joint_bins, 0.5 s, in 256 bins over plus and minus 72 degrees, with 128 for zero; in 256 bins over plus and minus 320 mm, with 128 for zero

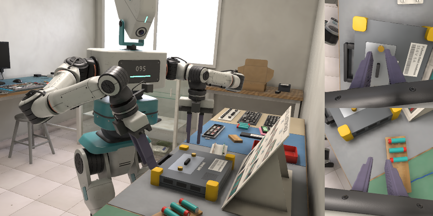R joints 68 43 -47 82 -91 98 -49, 541 -216 151, 5 42 -91, 99 -12 0, 28. L joints 82 33 -78 115 -93 100 -145, 386 104 111, 0 0 -100, 72 70 0, 28. Torso joints 328. Base. Camera 1172 -663 492, -77 59 -23, 60 80 5

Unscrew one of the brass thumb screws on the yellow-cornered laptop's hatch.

128 128 128 128 128 128 128 56 124 129 124 127 123 124 107 56 128 128 128 128
